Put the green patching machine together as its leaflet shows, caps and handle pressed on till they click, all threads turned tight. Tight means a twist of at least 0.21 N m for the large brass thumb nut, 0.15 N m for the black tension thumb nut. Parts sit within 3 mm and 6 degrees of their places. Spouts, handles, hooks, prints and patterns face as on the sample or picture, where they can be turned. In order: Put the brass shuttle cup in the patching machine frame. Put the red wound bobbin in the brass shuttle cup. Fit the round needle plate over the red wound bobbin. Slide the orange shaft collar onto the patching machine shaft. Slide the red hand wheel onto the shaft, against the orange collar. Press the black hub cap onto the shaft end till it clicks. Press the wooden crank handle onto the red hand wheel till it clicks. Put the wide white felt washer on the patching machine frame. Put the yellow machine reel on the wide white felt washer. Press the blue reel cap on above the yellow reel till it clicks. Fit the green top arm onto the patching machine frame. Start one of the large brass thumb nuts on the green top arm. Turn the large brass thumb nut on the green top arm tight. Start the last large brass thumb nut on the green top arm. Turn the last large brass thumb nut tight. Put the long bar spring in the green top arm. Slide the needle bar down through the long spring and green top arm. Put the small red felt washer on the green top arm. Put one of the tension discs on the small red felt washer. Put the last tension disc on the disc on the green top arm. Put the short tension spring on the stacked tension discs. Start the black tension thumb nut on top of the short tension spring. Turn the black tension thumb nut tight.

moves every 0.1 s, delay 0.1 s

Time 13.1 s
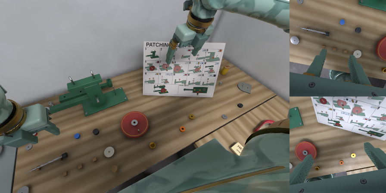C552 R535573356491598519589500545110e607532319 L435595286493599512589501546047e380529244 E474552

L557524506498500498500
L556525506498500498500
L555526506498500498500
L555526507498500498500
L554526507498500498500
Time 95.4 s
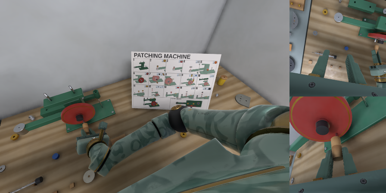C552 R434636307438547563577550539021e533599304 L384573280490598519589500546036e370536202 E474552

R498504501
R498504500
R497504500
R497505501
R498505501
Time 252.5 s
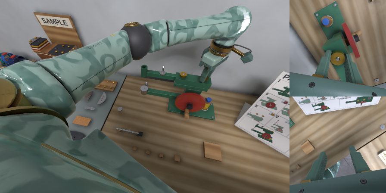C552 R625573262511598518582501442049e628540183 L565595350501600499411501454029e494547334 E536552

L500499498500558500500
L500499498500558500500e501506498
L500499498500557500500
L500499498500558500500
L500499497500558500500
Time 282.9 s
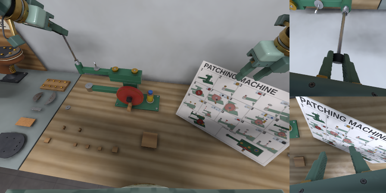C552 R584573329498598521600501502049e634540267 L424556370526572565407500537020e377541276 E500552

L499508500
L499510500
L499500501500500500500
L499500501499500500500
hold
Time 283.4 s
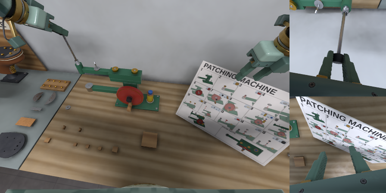C552 R584573329498598521600501502049e634540267 L424556370526571565407499537020e377542276 E500552

hold
hold
hold
L500501501499500500500
L500502502
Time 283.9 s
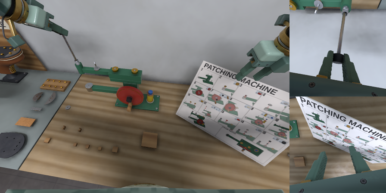C552 R584573329498598521600501502049e634540267 L424556370526572565407500537020e377542276 E500552

L501501501
L501500501
L501499500
L501499499
L501499498
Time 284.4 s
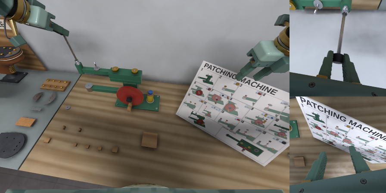C552 R584573329498598521600501502049e634540267 L424556371526572564407500537020e378542276 E500552

L500500497
L499500497
L499499497
L499499498
L499499498
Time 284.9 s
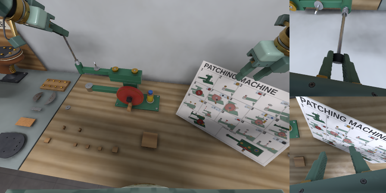C552 R584573329498598521600501502049e634540267 L424556370526572564407500537020e377542276 E500552

L499500498
L499500498
hold
hold
L500499500
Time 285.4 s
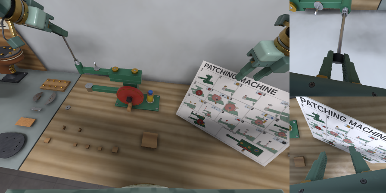C552 R584573329498598521600501502049e634540267 L424556370526572564407500537020e377542275 E500552

L500499501
hold
L501500501
hold
hold
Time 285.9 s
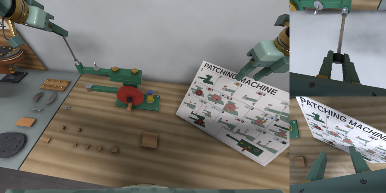C552 R584573329498598521600501502049e634540267 L424556370526572564407500537020e377542276 E500552

hold
L500500499
L500502499
L500504499
L500505499
L500504500
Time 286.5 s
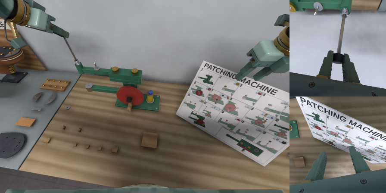C552 R584573329498598521600501502049e634540267 L424558370526572564407500537020e377542275 E500552

L500504500
L500504500
L500505499
L500505499
L500505499
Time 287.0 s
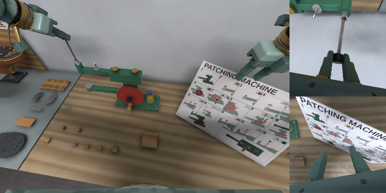C552 R584573329498598521600501502049e634540267 L424561370526572564407500537020e377543275 E500552

L500504499
L500504500
L500504500
L500506499
L500507500
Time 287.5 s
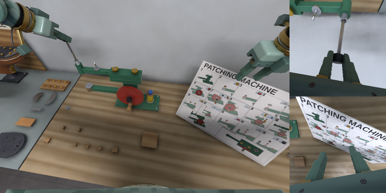C552 R584573329498598521600502502049e634540267 L424562370526572565407499537020e376544275 E500552

L500500500500500500500
hold
L500500501499500500500
hold
hold
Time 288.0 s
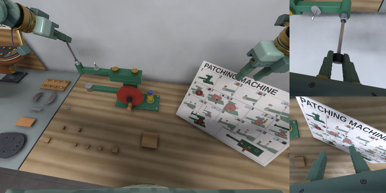C552 R584573329498598521600501502049e634540267 L424562370526572565407500537020e377544275 E500552

hold
L500500499
L500501500
L500501501
L501501500
L501500498
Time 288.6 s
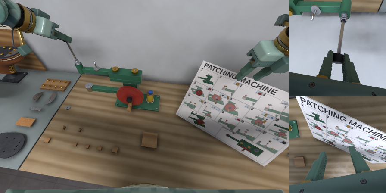C552 R584573329498598521600501502049e634540267 L424563371525572565407500537020e377544275 E500552

L500500497
L499500497
L499499499499501500500
hold
L500499500
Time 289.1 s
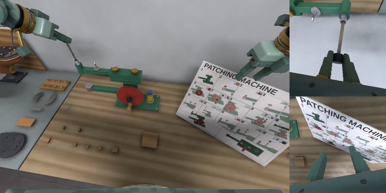C552 R584573329498598521600501502049e634540267 L424563370526572564407500538020e376544275 E500552

hold
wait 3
L501501500
L501503500
L500503499
hold
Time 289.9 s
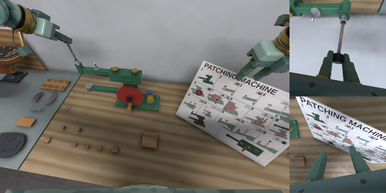C552 R584573329498598521600501502049e634540267 L424564370526573564407500538020e376545275 E500552

L500500499
hold
hold
L500505499
L500511499
L500516499
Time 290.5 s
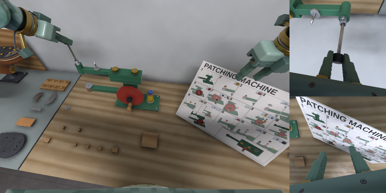C552 R584573329498598521600501502049e634540267 L424567370526572564407499538020e376546274 E500552

L500520499
L500523499
L500524499
L500522499
L500520499
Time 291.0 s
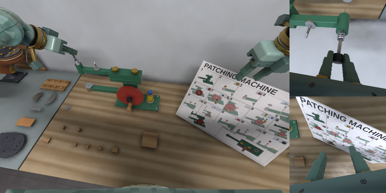C552 R584573329498598521600501502049e634540267 L424578370526572564407499538020e376550272 E500552

L500517499
L500514499
L500510499
L500507499500500500511
hold
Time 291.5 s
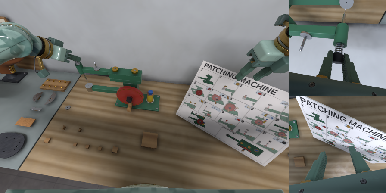C552 R584573329498598521600501502049e634540267 L424585370526572564407499538031e376553272 E500552

L500501499
hold
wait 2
R509495504500499500500 L500495499
R520491508500497500497 L500491499
R532487512499492500500 L500486500
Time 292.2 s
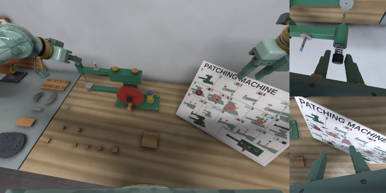C552 R588571331498598521600502504046e634540266 L424584370526572564407499538031e376552272 E500552

R542486515499485499500 L500483499
R550487516499478499500 L498481495498497498500
R555491514499473499500 L497482489496493495500
R558496510499471500500 L496486485492484489500
R558501507499471500500 L496490484488476483500
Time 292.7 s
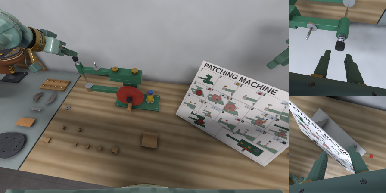C552 R614566339490598516590502543046e635540264 L423575366524574563404509526031e374548270 E500552

R558509503500471500500 L496493484485471480500
R556517498501471500500 L496494485485468480500
R553525492501471500500 L496496485485467480500
R548532487501471501500 L496496484485466480500
R542538482502471501500 L496497484485465480500
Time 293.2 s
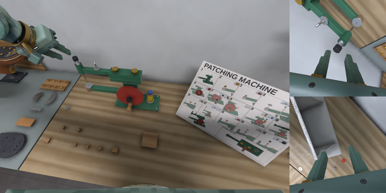C552 R642576337481598509556503583046e635544265 L421573358519581555417543465031e373545268 E500552

R537543479503471501500 L497498484486464481500e497490496
R531546476503473502500 L497498483486464483500
R525549475503476502500 L497498483487464483500
R520550474502484501500 L496499484487463484500
R517550474501492500500 L496500483488463485500
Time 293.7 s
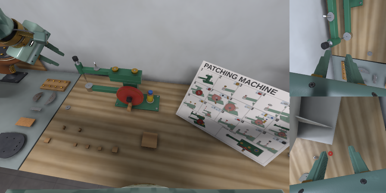C552 R658602325474596504516500599046e635551260 L419572350514588546474548416031e372540267 E500552

R514551474 L497499483489462485500
R511552473500499499500 L497500483489462486500
R508552474500499499500 L497500483489461487500
R505551477 L497500483489461488500
R502545482 L496500484490460488500
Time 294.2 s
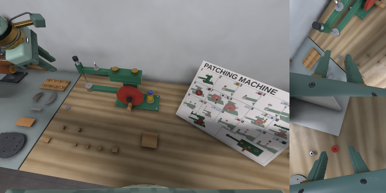C552 R663630312474597503513500599046e636558253 L418572341508593536547528416031e371538265 E500552

R500538487 L496500484491460489500
R500529492 L496501483491460491500
R499522497 L497501483491460491500
R499511500 L497501483492460492500
L497501482493462493500
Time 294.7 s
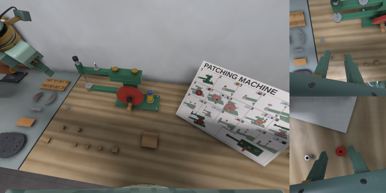C552 R663644308474597504513500599046e633565255 L416573332503597526595506468031e370535263 E500552

R500499500 L497501483495470495500
L498501485497479497500
L498501489498488499500
L499500492499495499500
hold
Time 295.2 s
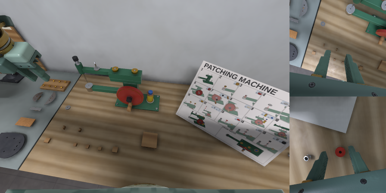C552 R663644309474597504513500599046e634565255 L415573325500598521600499502031e369534260 E500552

hold
hold
R501505501
R501511502
R500515502
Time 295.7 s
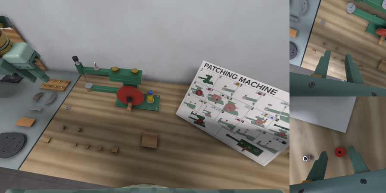C552 R663646309474597504513500599046e632567257 L415573325501598521600499501031e369534260 E500552

R500514501
R500511500
R500508499
hold
R500502500500500500460
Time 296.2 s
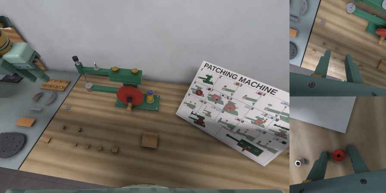C552 R663651309474597504513499599046e629570261 L416573325501598521600499501031e369534260 E500552

R500502500500500500460
R500502500500500500464
hold
hold
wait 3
R500491499
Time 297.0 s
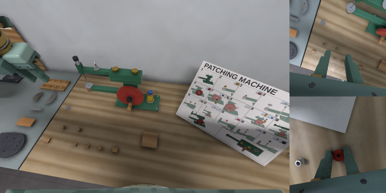C552 R663651309474597504513499599025e629570261 L416573325501598521600499501031e369534260 E500552

R501479498
R502463494
R500451492
R499443496
R497440504
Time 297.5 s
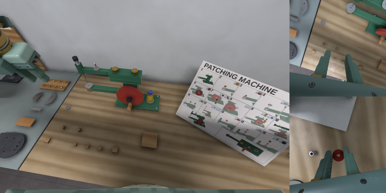C552 R664632307475597504513499599025e638556249 L415573325501598521600499501031e369534260 E500552

R495439511
R492440515
R489441518
R486443521
R483447524
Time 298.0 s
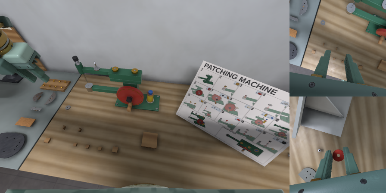C552 R659601315475597504513499599025e639547249 L415573325501598521600499501031e369534260 E500552

R480447526
R475450527
R471453528
R466458528500501501500
R461462528e492484523
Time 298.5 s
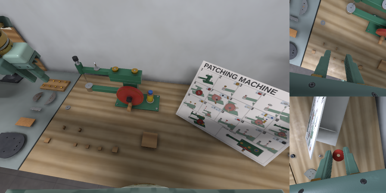C552 R646575329475597504513499599025e635545262 L415573325501598521600499501031e369534260 E500552

R455468526e493482520 L500500499
R450474523e493485517
R445484520
R442493516
R440504511
